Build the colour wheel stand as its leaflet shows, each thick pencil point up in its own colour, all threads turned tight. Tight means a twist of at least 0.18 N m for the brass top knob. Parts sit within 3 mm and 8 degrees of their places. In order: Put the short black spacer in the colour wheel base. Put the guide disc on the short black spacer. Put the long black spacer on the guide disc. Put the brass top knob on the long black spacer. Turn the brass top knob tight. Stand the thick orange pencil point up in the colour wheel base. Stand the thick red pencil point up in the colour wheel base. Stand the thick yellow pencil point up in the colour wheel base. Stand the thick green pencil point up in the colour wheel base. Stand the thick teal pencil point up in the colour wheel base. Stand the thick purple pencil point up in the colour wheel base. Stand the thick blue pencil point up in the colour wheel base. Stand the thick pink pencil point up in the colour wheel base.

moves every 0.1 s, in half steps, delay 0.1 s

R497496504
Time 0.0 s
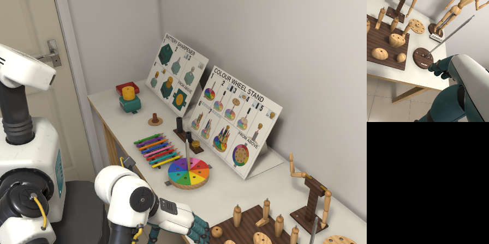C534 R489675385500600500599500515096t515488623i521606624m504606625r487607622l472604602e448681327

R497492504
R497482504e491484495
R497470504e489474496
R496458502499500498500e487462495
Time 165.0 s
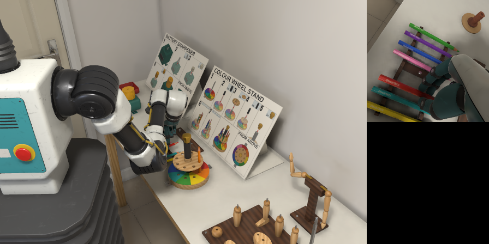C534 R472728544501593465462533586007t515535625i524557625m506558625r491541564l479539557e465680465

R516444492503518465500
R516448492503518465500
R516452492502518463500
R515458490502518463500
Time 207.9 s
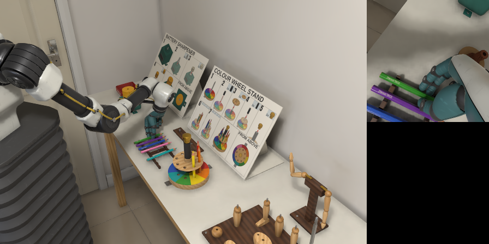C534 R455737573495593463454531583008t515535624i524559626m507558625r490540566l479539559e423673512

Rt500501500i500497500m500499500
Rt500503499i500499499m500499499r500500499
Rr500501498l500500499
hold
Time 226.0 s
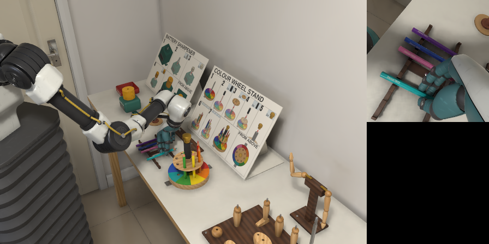C534 R471737545496593463451531581007t515536624i524558626m506557625r490540564l478539558e435675486

hold
hold
hold
R496496497
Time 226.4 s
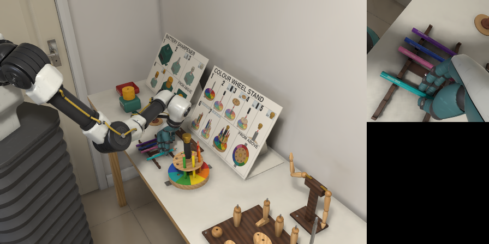C534 R470737545496593463451531581007t515536624i524558626m506557625r490540564l478539557e435675486

hold
hold
hold
R499484498501498497500
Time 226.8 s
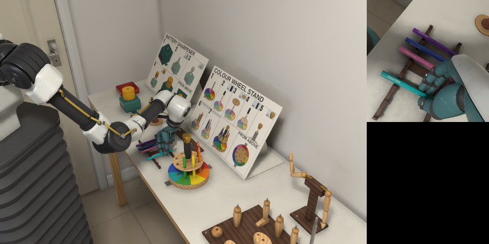C534 R470737545496593463451531581007t515536624i524558626m506557625r490540564l478539557e435675486

R498470496503500496500
R498462492506500488500
R497462484509502482500
R497458475514502473500
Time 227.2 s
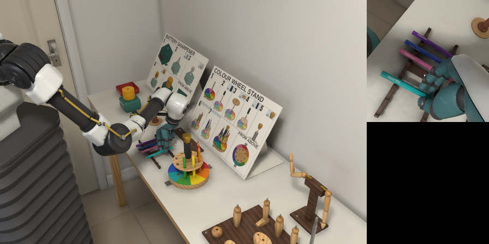C534 R471733544500593464451531582007t515536624i524558626m506557625r490540564l478539557e435675482

R497456470518504469500
R496458469519504466500
R496460469518504464500
R496462469518502464500
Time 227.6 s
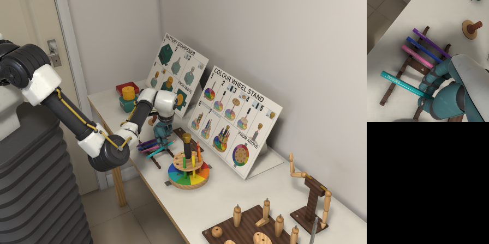C534 R471725539519595475460531586007t515536624i524558626m506557625r490540564l478539557e436674462

R497464470518502464500
R497464470518504464500
R497466470518504464500
R496468469518504464500
